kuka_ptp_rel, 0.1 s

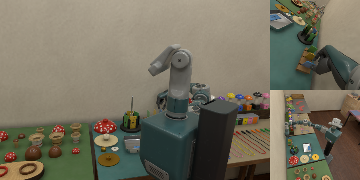R joints 103 69 -115 39 145 -83 -88, 523 -553 112, 5 9 -99, 60 79 10, 6, tips 15 31 125, 15 62 126, 7 43 74, -10 40 66, -21 39 59. Torso joints 593. Base. Camera -314 581 653, 67 -68 -29, -70 -71 5

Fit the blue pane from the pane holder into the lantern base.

PTP_REL {A1 -3.52, A2 0.19, A3 4.78, A4 -0.31, A5 -1.94, A6 -0.01, A7 -0.02}
GRIP(0.0)
